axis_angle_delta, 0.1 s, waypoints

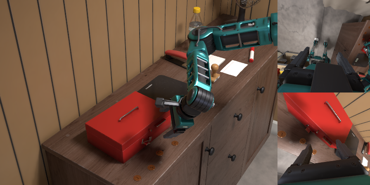R 378 -493 91, -16 -62 -77, -59 -56 58, 79. L 409 -23 407, 0 0 -100, 0 -100 0, 94. Camera 1205 24 853, -66 -50 -55, -59 81 -2

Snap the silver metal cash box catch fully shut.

right position: 1.2 0.7 -0.2; rotation: 0.13 -0.47 -0.87 11.8; gripper: 9.4
left position: 0.0 0.0 0.0
